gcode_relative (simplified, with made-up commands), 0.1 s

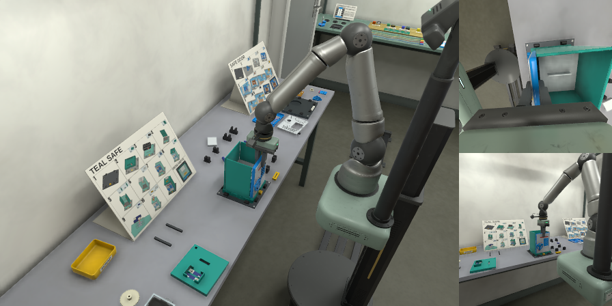R 389 132 162, 0 0 -100, 100 0 0, 13. Camera 50 1105 989, 35 -71 -61, -89 -46 3

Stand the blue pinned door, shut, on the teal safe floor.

G91 G1 X0.0 Y0.0 Z0.0 A0.0 B0.0 C0.0 S27.8
